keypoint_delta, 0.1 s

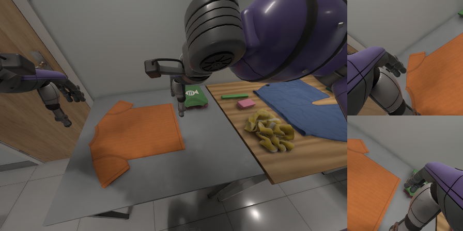R 14 235 275, 0 100 0, -20 0 98, 78, tips 15 3 125, 21 98 127, 4 95 125, -12 95 122. L -276 221 231, 0 100 0, 20 0 -98, 82, tips 15 1 125, 21 -95 125, 4 -96 125, -12 -94 122. Base. Head -11 47. Camera 1283, 0 73 68, 100 0 0

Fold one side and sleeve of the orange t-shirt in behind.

R501527504499500506501500494t500501499i500493499m500495500r500495500 L501529498498500506501500492t500496500i500504500m500505500r500504500 B500500500 E501500
